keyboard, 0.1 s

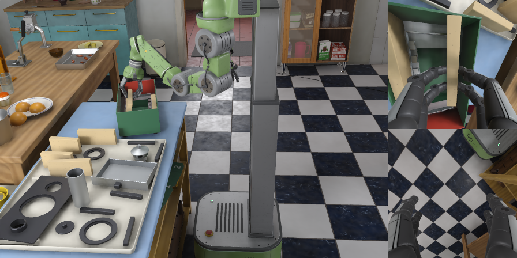R 147 980 2288, 0 100 0, -76 0 -65, 126, tips 18 -74 147, 18 74 147, -18 74 147, -18 -74 147. L -349 807 1799, -28 96 -4, -95 -28 -13, 15, tips 18 16 146, 18 -16 146, -18 -16 146, -18 16 146. Base. Camera 1756, -3 49 87, 100 5 0

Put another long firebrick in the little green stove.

L> f2 x15
